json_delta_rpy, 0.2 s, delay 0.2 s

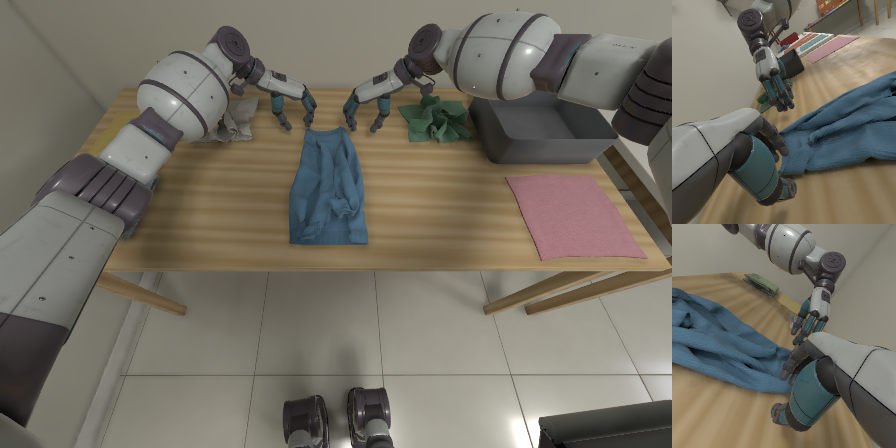R 844 -162 859, 1 11 -99, 20 97 11, 41, tips 21 27 153, 30 88 154, 6 89 154. L 886 42 855, 0 -11 -99, -15 98 -11, 40, tips 21 -28 154, 30 -88 155, 6 -88 154. Base. Head -6 60. Camera 200 -7 1382, 50 -5 -86, -11 -99 0

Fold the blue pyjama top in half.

{"right": {"position": {"x": 20.0, "y": 18.4, "z": -5.9}, "rotation": {"roll": 0.6, "pitch": -0.2, "yaw": 2.4}}, "left": {"position": {"x": 5.5, "y": -9.3, "z": -4.8}, "rotation": {"roll": -0.7, "pitch": -0.1, "yaw": -4.3}}}
